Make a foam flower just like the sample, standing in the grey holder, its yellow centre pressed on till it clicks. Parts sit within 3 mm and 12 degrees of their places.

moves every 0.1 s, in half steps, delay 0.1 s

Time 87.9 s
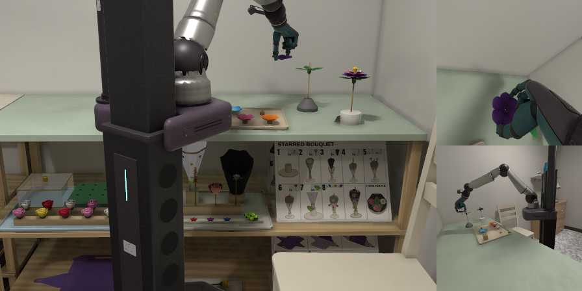C518 R564559724500600501565499576045t515506625i515587625m506543571r490541563l479539557e502482629

R616442453500524500500
R622462453501522498500
R622490453501520498500i500497500
R615516455500518500500
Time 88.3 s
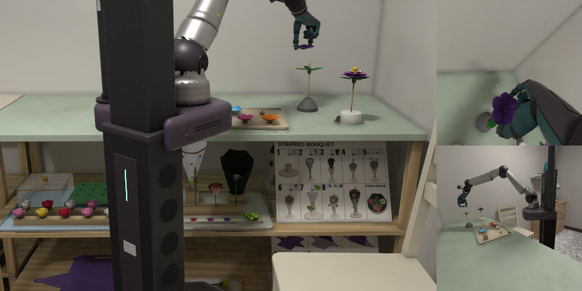C518 R583549717501600501575499567045t515506625i515587625m506543571r490541563l479539557e508483627

R596534462500514500500
R575544470500510500500t500503500
R549540478
R530530485
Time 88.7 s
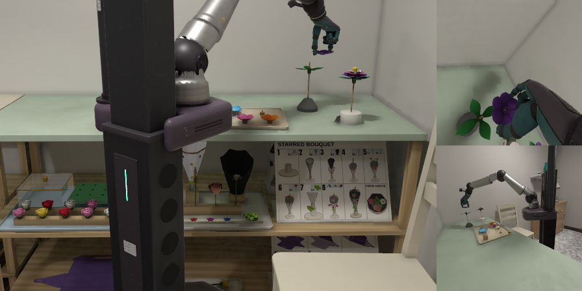C518 R599555711500600500580499561044t515506625i515586625m506543571r490541563l479539557e517489628

R516516490
hold
hold
hold
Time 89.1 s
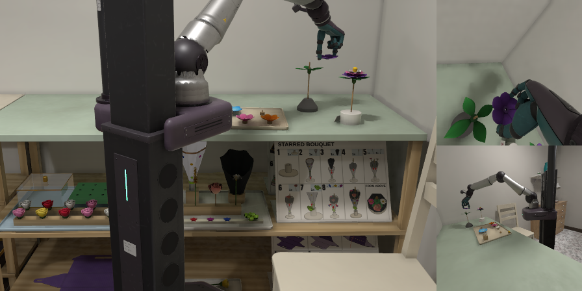C518 R602558710501600501580499560044t515506624i515586625m506543571r490541563l479539557e519491628

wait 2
R485498501
R469498505
R450498511
R441498514
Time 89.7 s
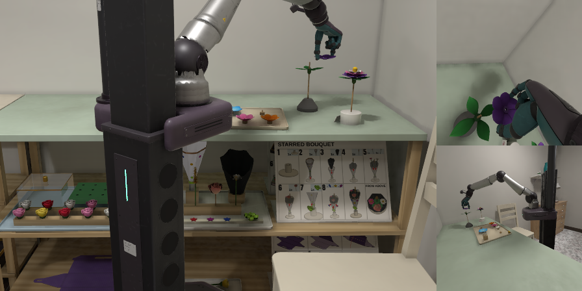C518 R599558711501600501580499560044t515506624i515586625m506543571r490541563l479539557e518490628

R439502514
R445502514
R457504509
R471506505
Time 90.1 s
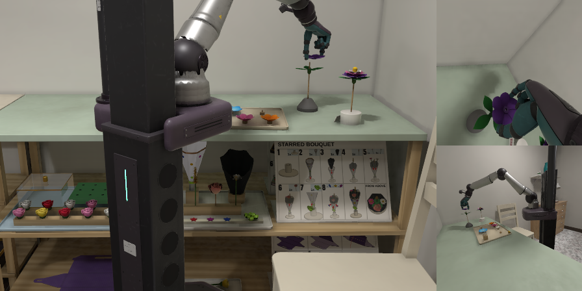C518 R589558713501600501580499560044t515506624i515586625m506543571r490541563l479539557e512486629

R485508501
R494506500
R498504499
R499502497
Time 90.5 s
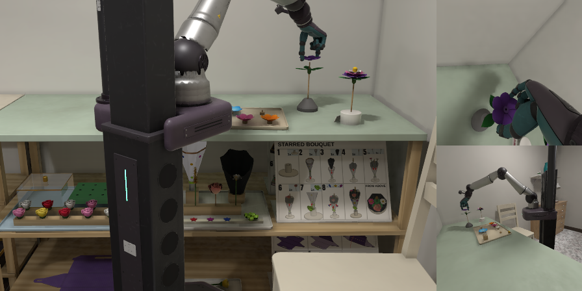C518 R586560714501600501580499560044t515506624i515586625m506543571r490541563l479539557e509486630

hold
hold
hold
R501502496
R499504496
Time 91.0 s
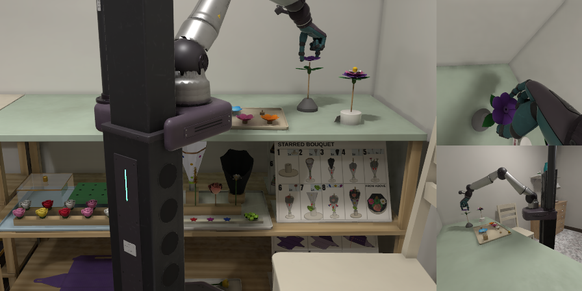C518 R586560714501600501580499560043t515506624i515586625m506543571r490541563l479539557e509486630

R499508496
R499508497
R501508498
R501506498
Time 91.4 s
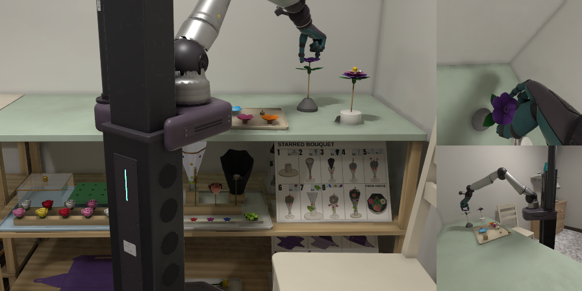C518 R586562714501600501580499560043t515506624i515586625m506543571r490541563l479539557e509486630

hold
hold
hold
R499506496
R499514496
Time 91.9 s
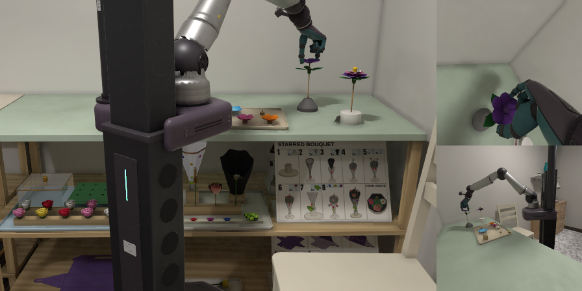C518 R586562714501600501580499560043t515506624i515586625m506543571r490541563l479539557e510486630

R499520497
R501522498i500497500
R501518498
R501514496
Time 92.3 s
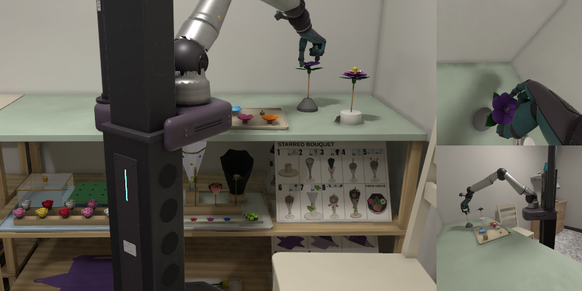C518 R586566714501600501580499560043t515507624i515586625m506543571r490541563l479539557e510487631

hold
hold
Rt499503500
hold
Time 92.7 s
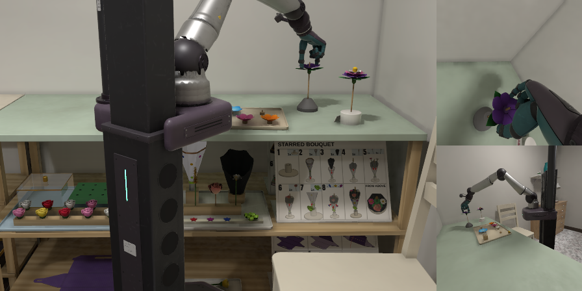C518 R586567714501600501580499560043t515506624i515585625m506543571r490541563l479539557e510488631

hold
Rt500501500i500499500
Rt501500500i500499500
Rt501497500i500502500
Rt501495500i500505500
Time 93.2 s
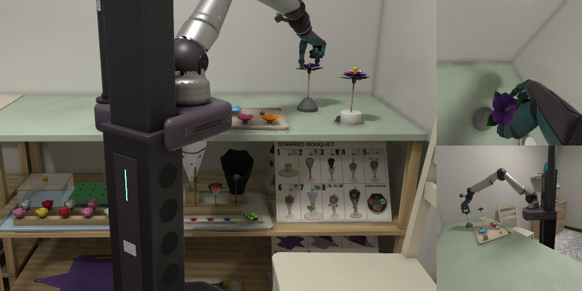C518 R586567714501600501580499560043t514506624i515586625m506543571r490541563l479539557e510488631

Rt500492500i500509500m500500501r500500501l500500501
Rt500496500i500507500m500500502r500500502
Rt500498500l500500502
Rm500500502r500500502
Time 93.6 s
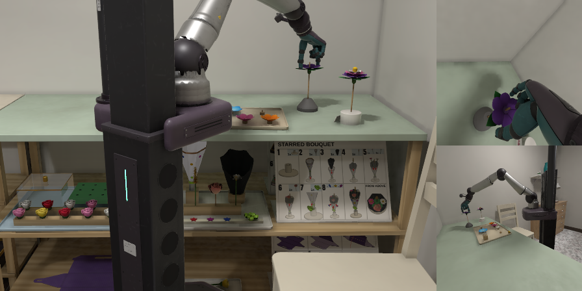C518 R586567714501600501580499560054t515500624i515594625m506543572r491541564l478539558e510488631

Rr500499501
R499496497
R499494497
R499492497
R501486498
R501474498i500499500
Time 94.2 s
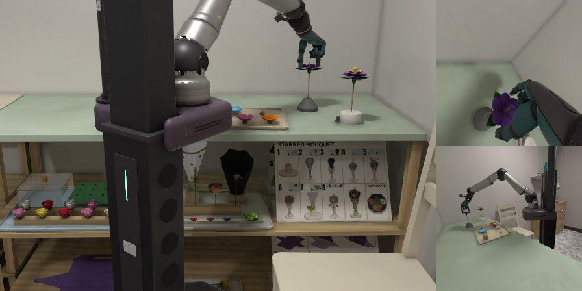C518 R586567714501600501580499560054t515500624i515594625m506543574r491540565l478539559e510487631

R499460496
R496448494500496500500
R481448481500488500500
R458458461500474500500
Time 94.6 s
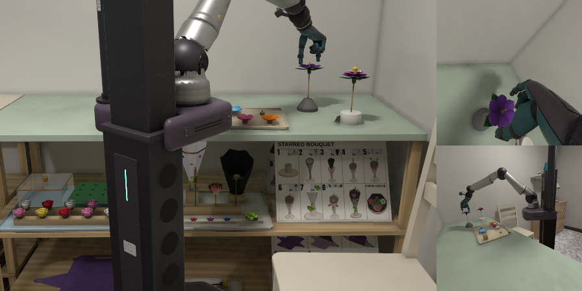C518 R586561714501600501580499561054t515500624i515593625m506543574r491540565l478539559e509486630

R438478444500464500500
R428498437500458500500
R430514437500456500500
R434522443500454500500
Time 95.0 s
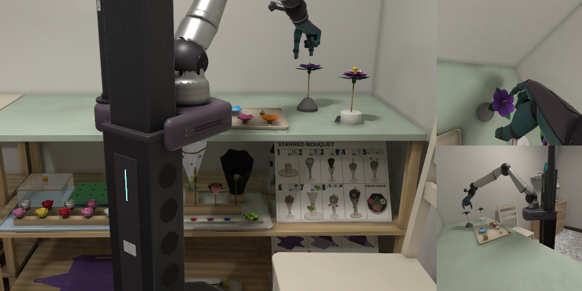C518 R578557707501600501568499573054t515500624i515593625m506543574r491540565l478539559e508476619

R439526447502454501500
R443526450501454503500
R445528451501454503500
R448528452499454502500
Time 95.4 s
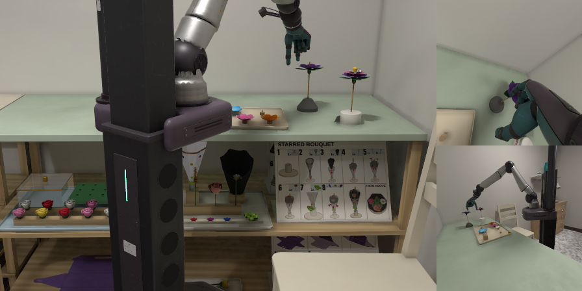C518 R567561698501600501547498588054t515500624i515593625m506543574r491540565l478539559e511470607

R450528454500454500500
R450528454500454500500
R451530457500454500500
R451530457501454503500
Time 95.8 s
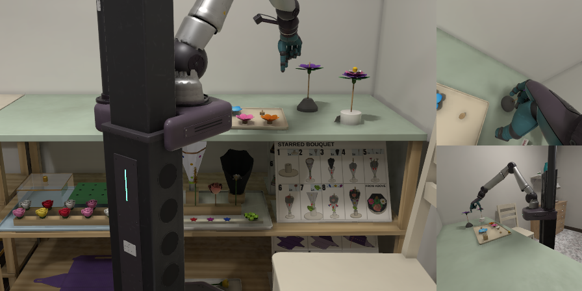C518 R559566691501600501522499598054t515500624i515593625m506543574r491540565l478539559e518469597

R451530457501454503500
R451530457501454503500
R452532455500454500500
R452534455500454500500
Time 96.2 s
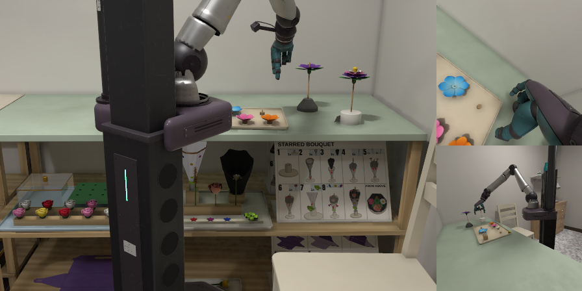C518 R551571684500600502496498600054t515500624i515593625m506543574r491540565l478539559e525471589

R449534456500454500500
R447536456499454502500
R446538453502454501500
R445542451502454501500
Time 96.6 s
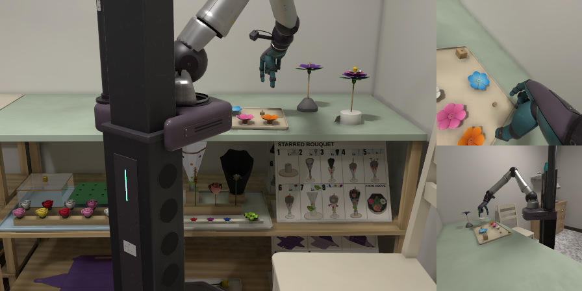C518 R543577677500600501470499595054t515500624i515593625m506543574r491540565l478539559e531474583

R441546447500454500500
R438552446499454502500
R438554446499458502500
R442554452499466502500
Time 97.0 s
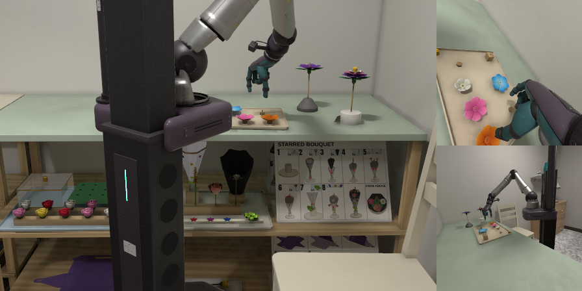C518 R533585669499600502446498584054t515500624i515593625m506543574r491540565l478539559e537479579

R456546461500476500500
R467536472
R480522483
hold
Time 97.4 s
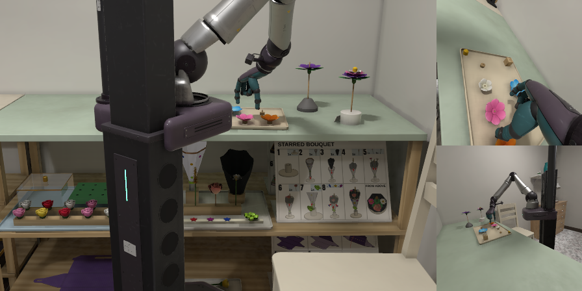C518 R525593662499600501433498574054t515500624i515593625m506543574r491540565l478539559e541483578

hold
R499500497
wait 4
R500500500
hold
hold
R498500499
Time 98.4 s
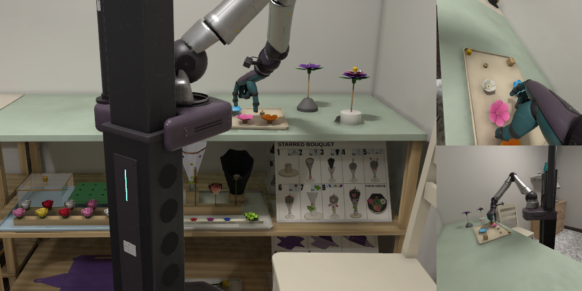C518 R524595661499600501433498574054t515500624i515593625m506543574r491540565l478539559e542483578

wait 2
R499508497t500505500i500494500
R497518497
R497528497i500494500
R498534499t500504500
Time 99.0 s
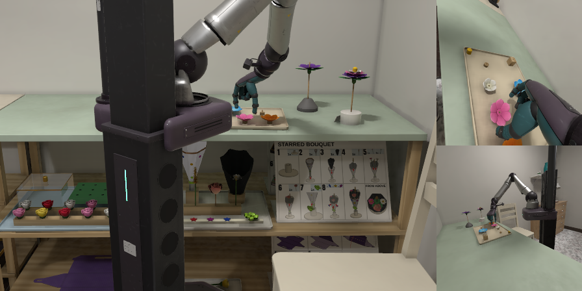C518 R524596661499600501433498574047t515504624i515588625m506543574r491540565l478539559e543484578

R499534497t500504500i500495500
R501528498t500503500i500499500
R499520497t500504500i500495500
R498514499t500501500i500502500
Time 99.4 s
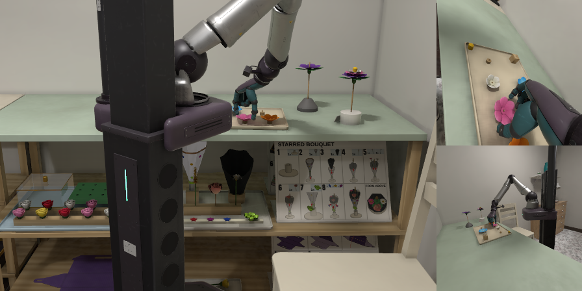C518 R524602661499600501433498574041t515508624i515585625m506543574r491540565l478539559e546488580

Rt500499500
Rt500499500
Rt500499500
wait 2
Rt500504500i500495500
hold
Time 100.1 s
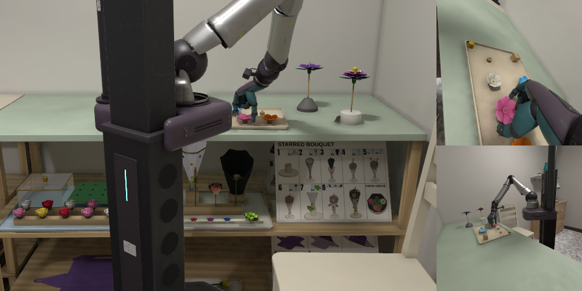C518 R523603661499600501433498574042t515508625i515586625m506543574r491540565l478539559e547489581

Rt500504500i500495500
Rt500504500i500496500
hold
Rt500499500i500499500
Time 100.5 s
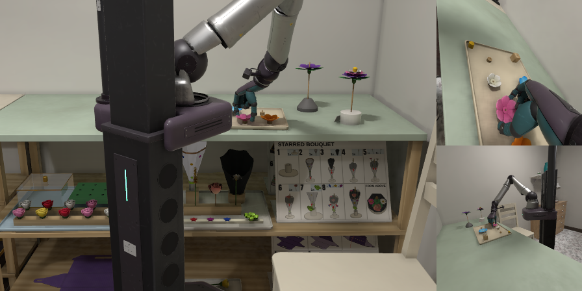C518 R523603661499600501433498574035t515512625i515581625m506543574r491540565l478539559e547489581

Rt501500500i500498500m500500499
Rt500501500r499500499l501500499
Rm500500498
Ri501498500r500501498l500500498
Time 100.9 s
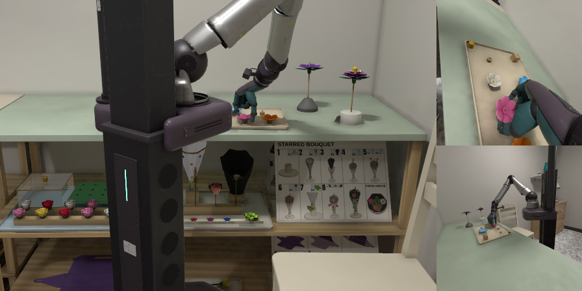C518 R523603661499600501433498574035t515511625i515580625m506543573r490540565l479539559e547489581

Rl500500499
hold
Ri500498500
hold
R501498498
R501490498t501502500
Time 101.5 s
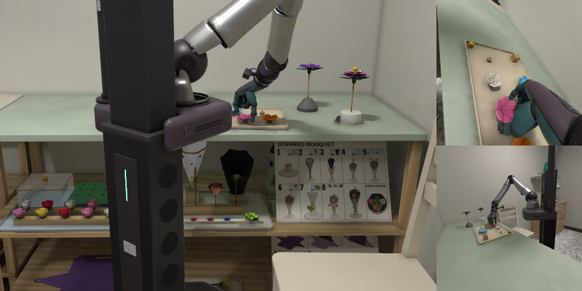C518 R523603661499600501433498574035t515511625i515579625m506543572r490541564l479539558e547489581

R501482498
R498474499
R500468500t500502500
R507454504500504500500i500498500
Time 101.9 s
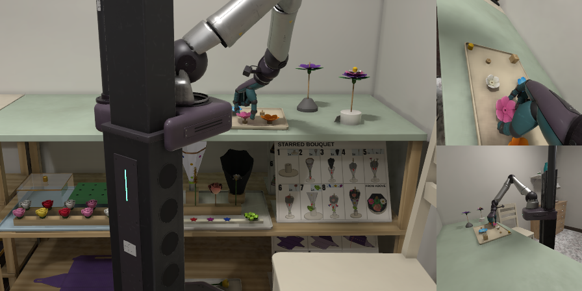C518 R524601661499600501433498574035t516512625i515579625m506543572r490541564l479539558e546488580

R519436512500510500500
R538420527500520500500
R552408540500528500500t500502500
R568406551500534500500
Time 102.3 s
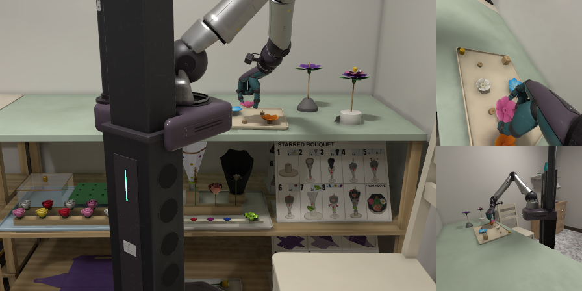C518 R527590664499600501438498578034t516512625i515579625m506543572r490541564l479539558e541482578

R578410559500538500500
R583416562500540500500i500498500
R587420564500544500500
R587426564500544500500
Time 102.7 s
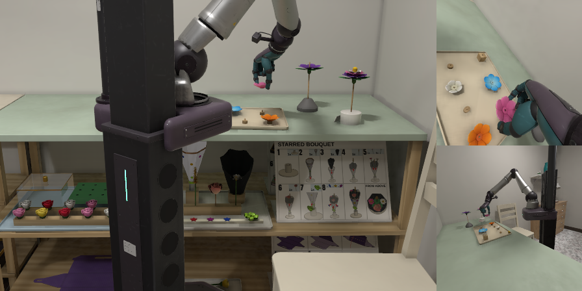C518 R540576673499600501456498590034t516512625i515579625m506543572r490541564l479539558e534476579

R587432564501546498500
R585436563501546498500
R587440564501546498500t500503500
R588444564501546498500
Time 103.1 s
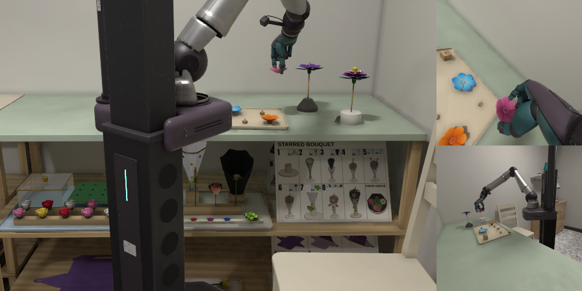C518 R555565684499600501481499598034t516512625i515579626m506543572r490541564l479539558e530474585

R590448567501546498500
R593452570503546499500t500502500i500498500
R596456573503544499500
R602464575501542498500
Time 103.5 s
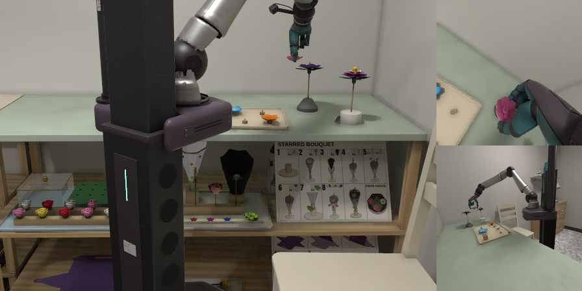C518 R570556696500600502507498600033t516513625i515579626m506543572r490541564l479539558e528475595

R603474577501540498500
R603488577501536498500
R596502573501532498500
R583518561501526498500
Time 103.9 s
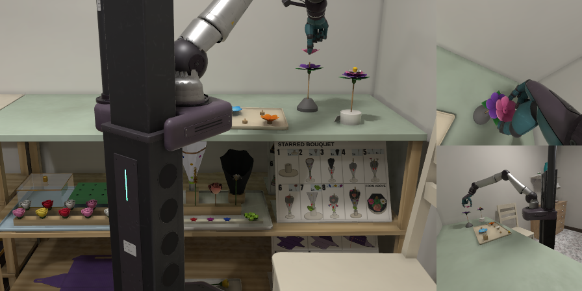C518 R587552709500600502529498596033t516513625i515579626m506543572r490541564l479539558e530483609

R566528549501518498500
R546528532501512498500i500497500
R529522520
R516514509
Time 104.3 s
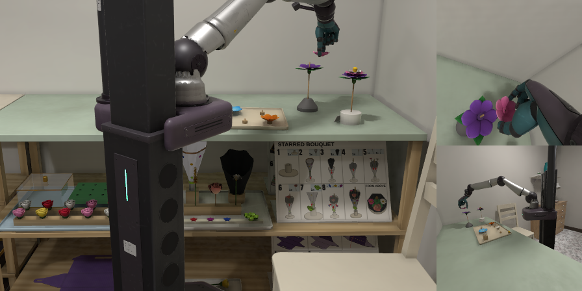C518 R598556717501600501539499592033t516513625i515578626m506543572r490541564l479539558e534496620

hold
hold
Rt499503500
hold
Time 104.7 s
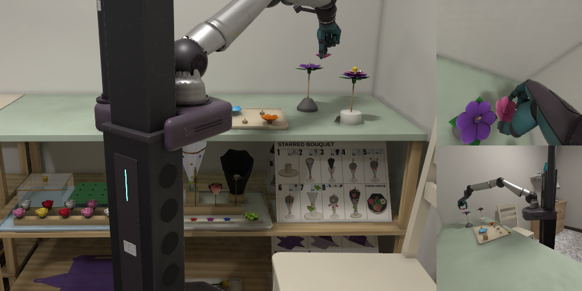C518 R600558718501600502540498592033t516513625i515578626m506543572r490541564l479539558e535500622

hold
R485498493
R471498491
R454498485
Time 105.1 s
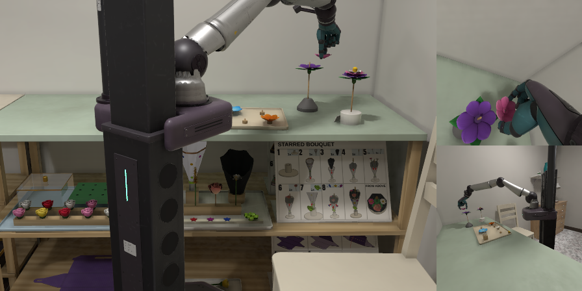C518 R599558718501600502540498592033t515513625i515578626m506543572r490541564l479539558e535499622

R445500482
R445502482
R451502484
R464504488
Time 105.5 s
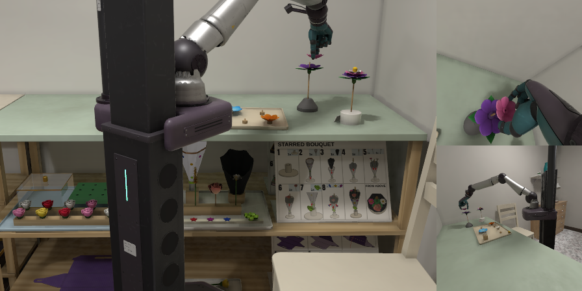C518 R592558716501600502540498592032t515513625i515578626m506543572r490541564l479539558e531491618

R476506490
R487508494t501502500
R493508496
hold
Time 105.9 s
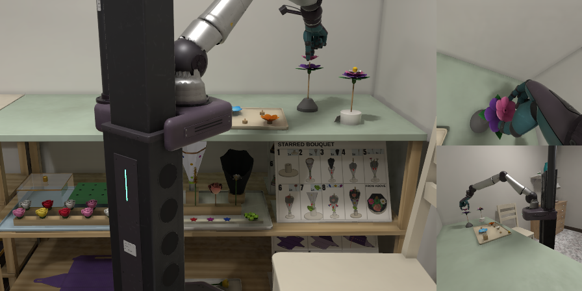C518 R587559714501600502540498592032t515513625i515578626m506543572r490541564l479539558e528487617

R499502497
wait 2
R501500498
R499502497
R499504497
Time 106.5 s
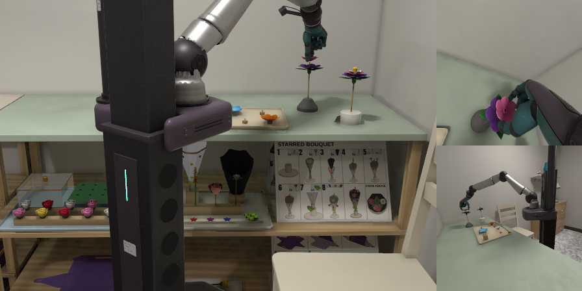C518 R586560714501600502540498592032t515513625i515578626m506543572r490541564l479539558e528487617

R499506497
R501506498
R501506496
hold
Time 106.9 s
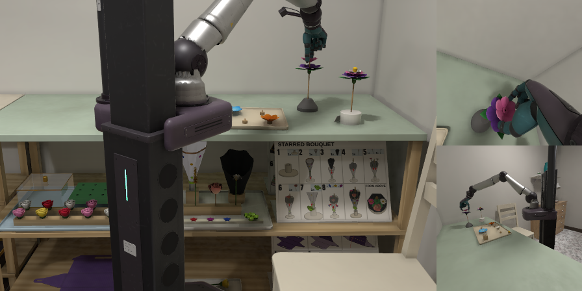C518 R586561714501600502540498592032t515513625i515577626m506543572r490541564l479539558e528487617

R499500497t499502500i500500499
Rt499500500i500502500m500500503r500500502l500500502
hold
Rm500500502
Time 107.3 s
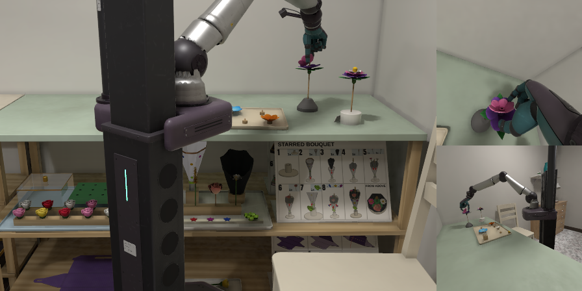C518 R586562714501600502540498592029t515516625i515576625m506543572r490541564l479539558e528487617

hold
Rr500499501
hold
Rt500493500i500508500
Rt500491500i500509500
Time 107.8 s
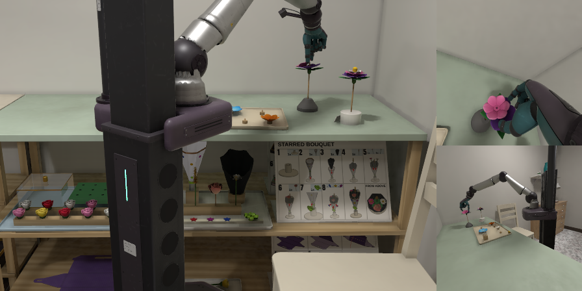C518 R586562714501600502540498592031t515515625i515578626m506543574r490540566l478539560e528487617

hold
hold
R499496497
R499490497
